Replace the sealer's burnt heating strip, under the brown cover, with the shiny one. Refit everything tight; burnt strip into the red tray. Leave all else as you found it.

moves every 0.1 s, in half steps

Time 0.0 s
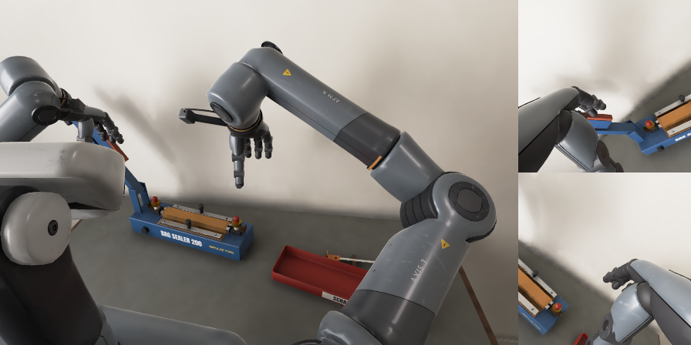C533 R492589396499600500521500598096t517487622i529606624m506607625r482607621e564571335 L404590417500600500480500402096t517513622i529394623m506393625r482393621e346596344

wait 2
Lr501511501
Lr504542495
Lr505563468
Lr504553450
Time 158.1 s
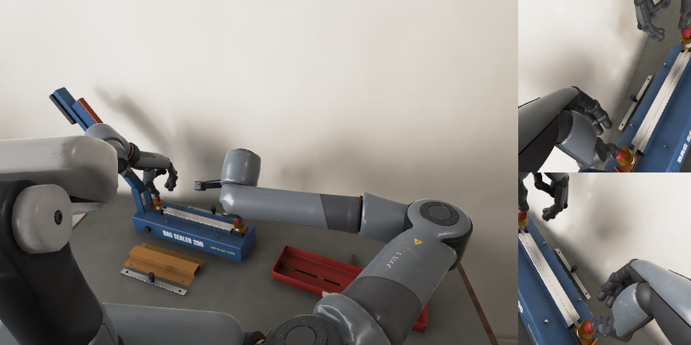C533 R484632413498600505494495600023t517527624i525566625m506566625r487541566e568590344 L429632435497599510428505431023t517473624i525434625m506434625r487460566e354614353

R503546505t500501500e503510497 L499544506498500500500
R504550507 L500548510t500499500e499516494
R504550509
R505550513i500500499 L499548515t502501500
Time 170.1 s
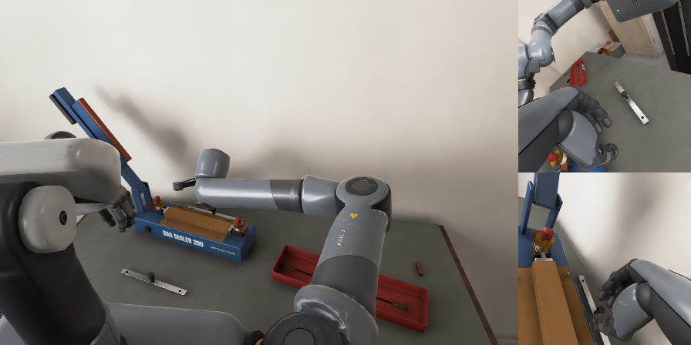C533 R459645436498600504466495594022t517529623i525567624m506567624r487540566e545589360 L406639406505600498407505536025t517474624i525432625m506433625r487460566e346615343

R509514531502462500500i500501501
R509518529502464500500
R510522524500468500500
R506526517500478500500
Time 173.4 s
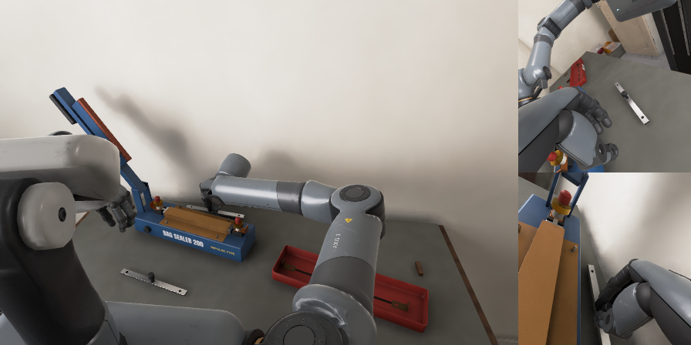C533 R461655443497600504438495578003t518533623i524551624m506554624r487541563e544594361 L406639406505600498407505536025t517474624i525432625m506433625r487460566e346615343

R493432467
R489420449m500495498r500500497
R486420440498500502500
R485436442t500507498i500497499m500495498r500501497
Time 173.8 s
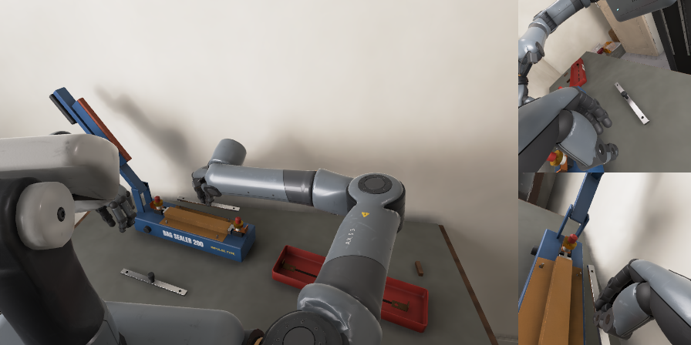C533 R459639432496600504438494578003t518533623i524551624m506553624r487541559e549587358 L406639406505600498407505536025t517474624i525432625m506433625r487460566e346615343

R487460454t500509498i500496499m500494498e515470486
R492492473498500500500r500501498e505486495
R498514490t501510498i500495499m500493497r500501498
R500518498t500506498i500497499m500495497
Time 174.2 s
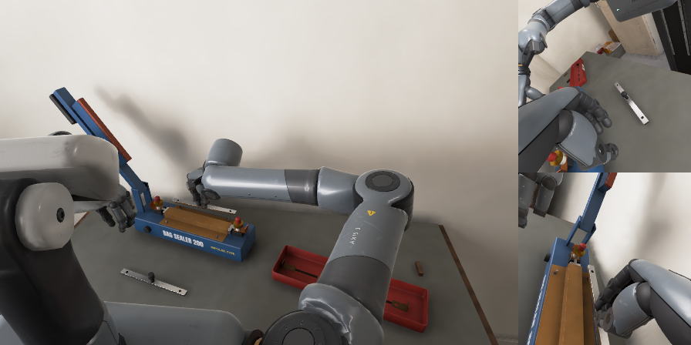C533 R458638427495600503438495578002t517533623i524551624m506553625r487542557e551584357 L406639406505600498407505536025t517474624i525432625m506433625r487460566e346615343

Rr500501499
hold
hold
R498498500500506498500
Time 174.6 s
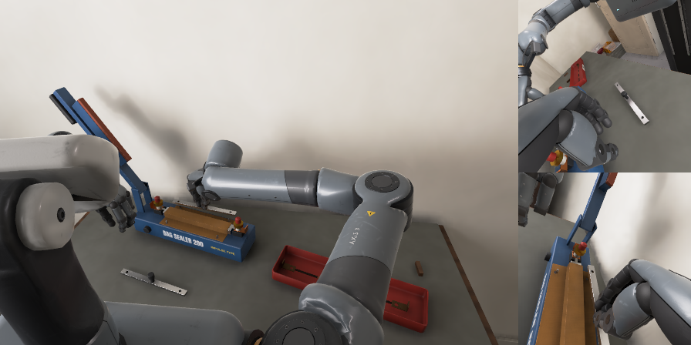C533 R458638427495600503439495579002t517533623i524550624m506552624r486543556e551584357 L406639406505600498407505536025t517474624i525432625m506433625r487460566e346615343

R496500501500512498500
R496500501500512498500
R496498501499512496500
R498498500
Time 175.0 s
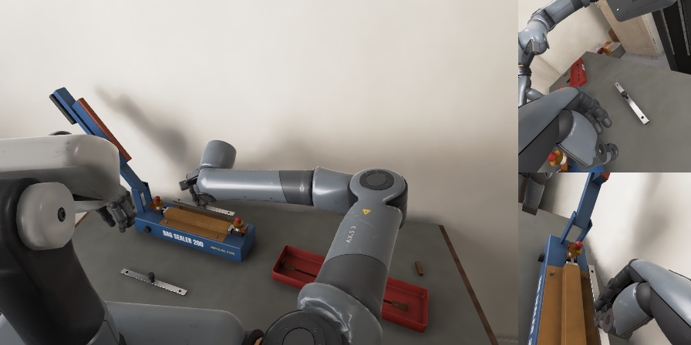C533 R457638427498600503446496584002t517533623i524550624m506552624r486543556e549584358 L406639406505600498407505536025t517474624i525432625m506433625r487460566e346615343

hold
hold
hold
R500510498
R498518498500502498500
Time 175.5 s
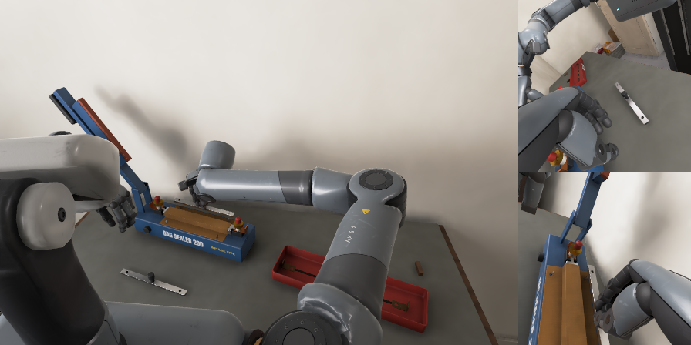C533 R457639427498600503446496584002t517533623i524550624m506552624r486543556e549584358 L406639406505600498407505536025t517474624i525432625m506433625r487460566e346615343

R498518498
R498512500
R500510500
R500510500
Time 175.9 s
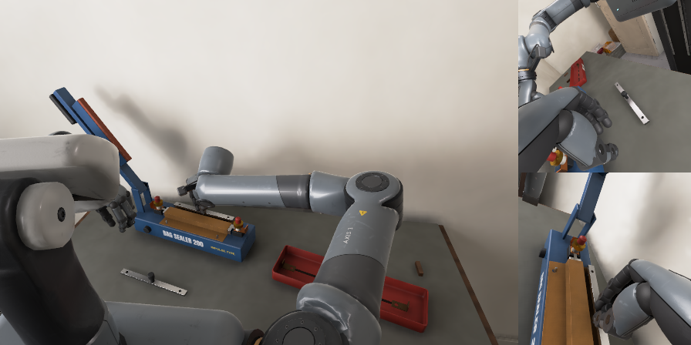C533 R457642427499600503447497585002t517533623i524550624m506552624r486543556e548586358 L406639406505600498407505536025t517474624i525432625m506433625r487460566e346615343

hold
R500502498
hold
hold
R500508500t501507499m500494498
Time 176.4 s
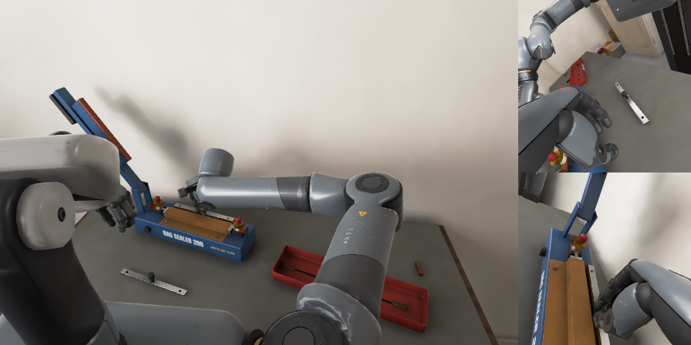C533 R457643427499600503447497585002t517533623i524550624m506552624r486543556e548586359 L406639406505600498407505536025t517474624i525432625m506433625r487460566e346615343

R500516500
R500522498
R502530498t502508498m500494497
R502540498t502509497i500497499
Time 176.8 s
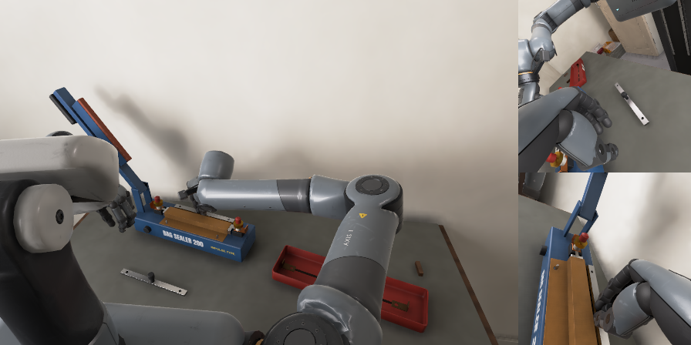C533 R457644427499600504447496584002t517533623i524550624m506552625r486543556e548588359 L406638406504600498407505536025t517474624i525432625m506433625r487460566e346615343

R502544500t501510497i500496499
R500544500
hold
Rt501511497i500496498
hold
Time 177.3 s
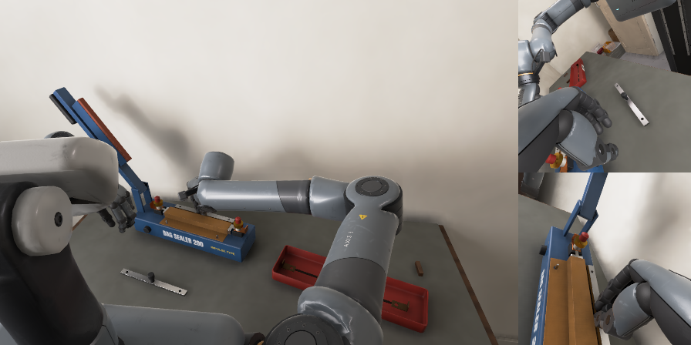C533 R457644427499600504447496585002t517533623i524549624m506552624r486543556e548588359 L406638405504600499407505536025t517474624i525432625m506433625r487460566e346615343

hold
R502534500
R502522500e500502500
R502510500498500500500e503492497
R502502498t501508498i500497499m500495498e503494497
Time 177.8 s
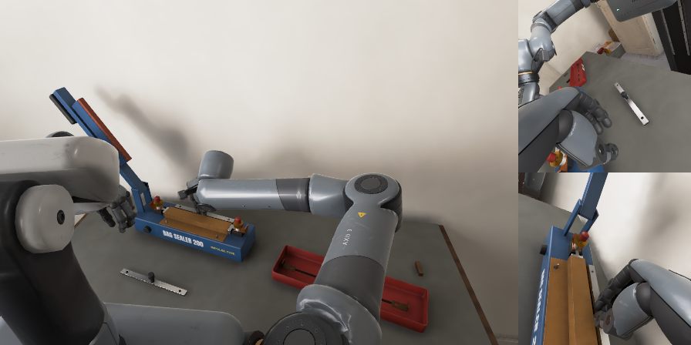C533 R457644427499600503447497585001t517533623i524549623m506552624r486543556e548586359 L406639406505600498407505536025t517474624i525432625m506433625r487460566e346615343

R500498498t500503500i500499500m500498500
Rt500499500i500501500m500501500
Rt500498500i500501500
R500500498t500498500i500502500m500502500
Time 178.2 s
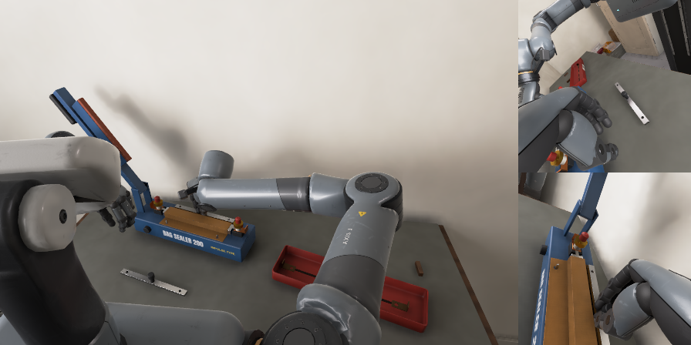C533 R457644427499600503447497585004t517532623i524551624m506554624r486543556e548586359 L406638406505600498407505536025t517474624i525432625m506433625r487460566e346615343

Rt500497500i500503500m500503500
Rt500493500i501509500m500508500r500499502
Rt500491500i501515500m500513499r500499505
Rt500490501i501512501m500510500r500497506
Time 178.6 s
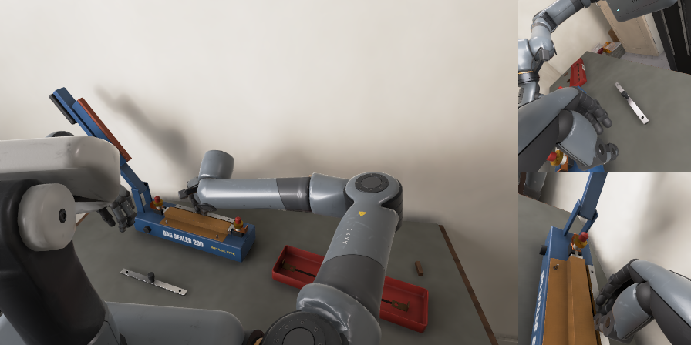C533 R457644427499600503447497585017t516529622i525561624m506563624r487542559e548586359 L406639406505600498407505536025t517474624i525432625m506433625r487460566e346615343

Rt501490501i501507501m500505500r500498507
R500498498t501490502m500500501r500499505
R499488496t502490501r500500504
R499478496t502491501
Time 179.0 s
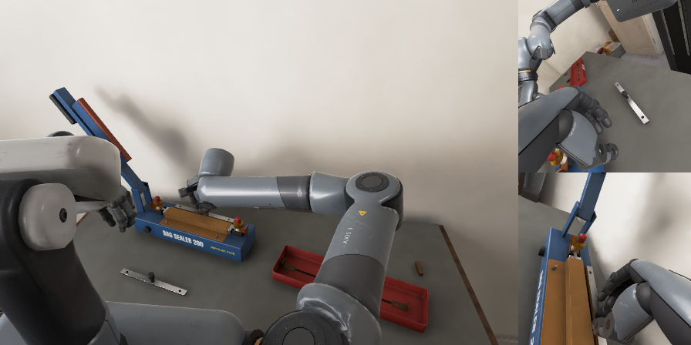C533 R457642427499600503447497585026t515523623i525565625m506565625r487540566e548586358 L406639406505600498407505536025t517474624i525432625m506433625r487460566e346615343

R499470496t503493501
R500470498
R500480500t500503501
Rt499508500
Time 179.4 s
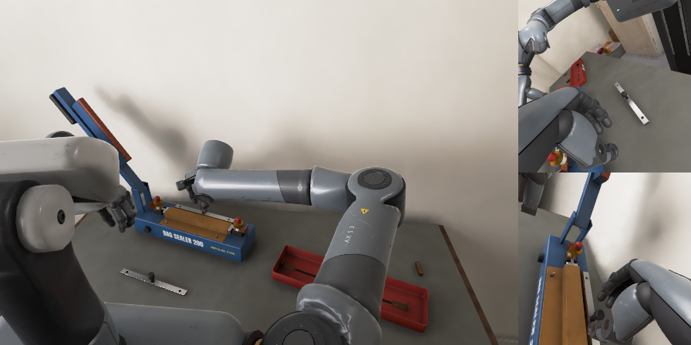C533 R456638427499600503447497584030t518519624i525565625m506565625r487540566e548583358 L406639406505600498407505536025t517474624i525432625m506433625r487460566e346615343

Rt499510500
hold
R502498500t500502500i500502500m500502500 L502500498
R500488500 L506502492
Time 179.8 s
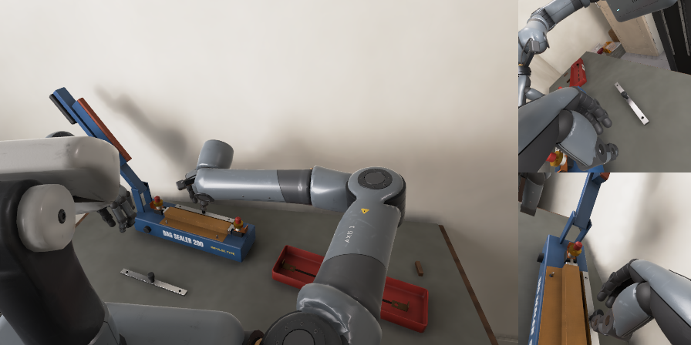C533 R457637427499600503447497585023t517527624i525566625m506566625r487540566e549583358 L406639406505600498407505536025t517474624i525432625m506433625r487460566e346615343

R502474500m500502500 L517508484
R508458498500504500500 L532514468
R515448495500510500500 L545520453
R532452489500522500500 L557524442
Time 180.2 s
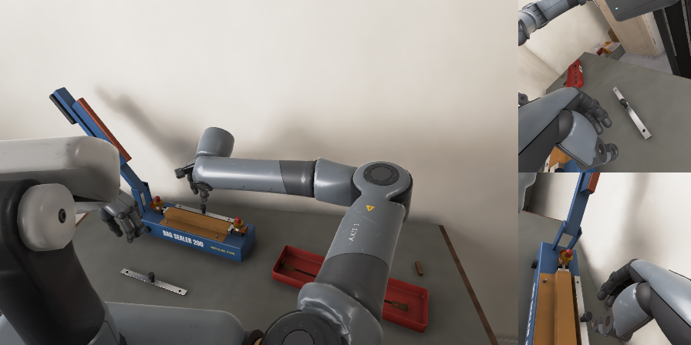C533 R459628426499600503451497587025t517526624i525567625m506567625r487540566e550580357 L414642398504600498407505536025t517474624i525432625m506433625r487460566e345617340

R550460485502532502500e529472475 L565528434e491508479
R558466483502536502500 L569528431
R558468483500536502500 L567528434
R556470483500536500500 L560528439
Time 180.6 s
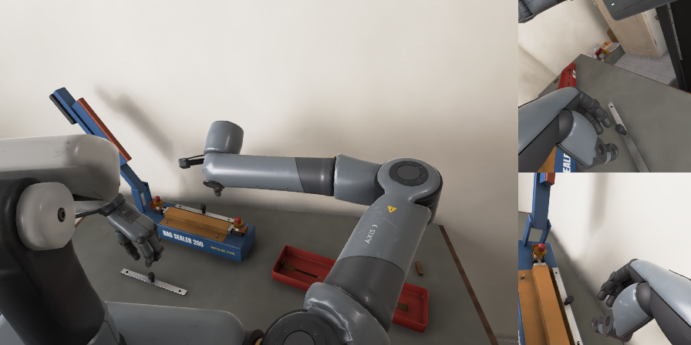C533 R471621423499600505476495597025t517526624i525567625m506567625r487540566e556575351 L429648384504600498407504536025t517474624i525432625m506433625r487460566e344619336

R552470484500534500500 L550526450
R540474487500528500500 L532524468
R529482491500518500500 L515520486
R516492496500510500500 L503514495
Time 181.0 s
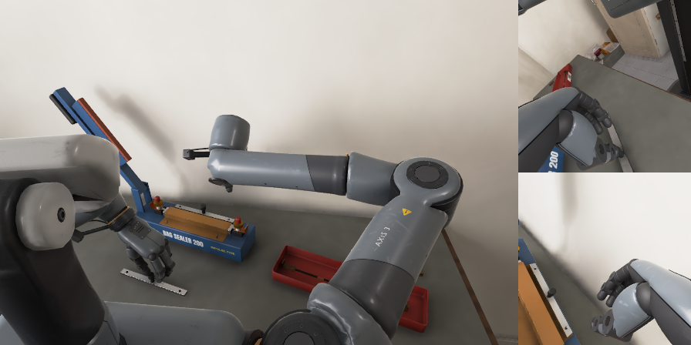C533 R479616420499600505494494600025t517526624i525567625m506567625r487540566e560572347 L435653378504600498407505536026t517474624i525432625m506433625r487460566e344622336

hold
hold
hold
L493504506
L488506509498498498500
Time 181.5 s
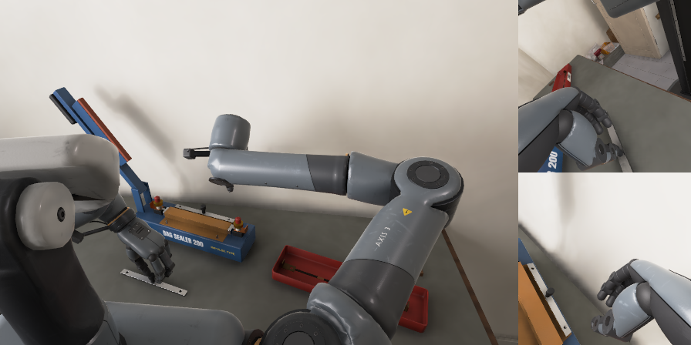C533 R480616420499600505495495600025t517526624i525567625m506567625r487540566e561572346 L434653379505600499407505536024t517473623i525432625m506433625r487460566e344622335

L484506510
L482508510
L489514507t500502501
R500500498 L497522503t500501500
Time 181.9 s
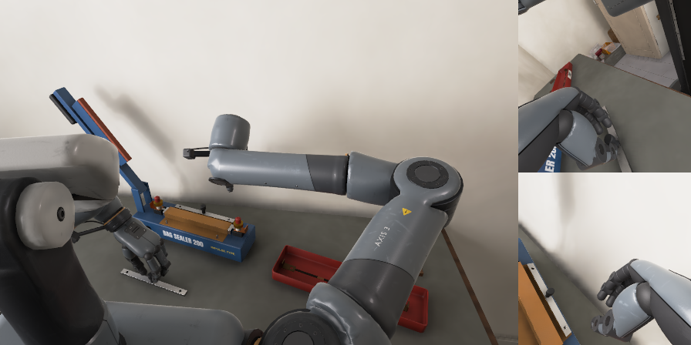C533 R479616420500600505495495600025t517526624i525567625m506567625r487540566e561572346 L431655380505600497407506535025t517474624i525432625m506433625r487460566e344622334

L500526500
R500500500 L500522500
L500514500
hold
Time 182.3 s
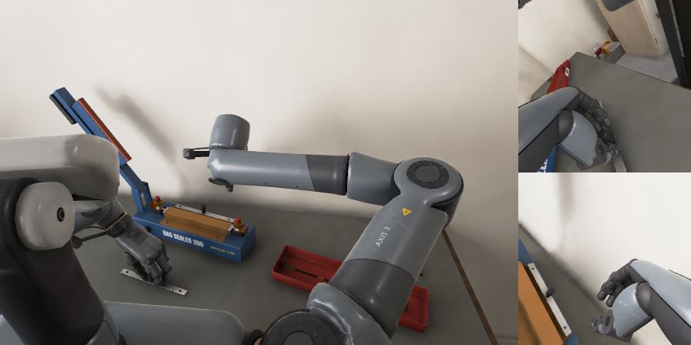C533 R479616420500600505495495600025t517526624i525567625m506567625r487540566e561572347 L431659380505600498407506535025t517474623i525432625m506433625r487460566e344624333

Lt500498500i500503500m500503500
Lt500496500i500505500m500505500
Lm500505500
Lt500496500i499505500m500505500
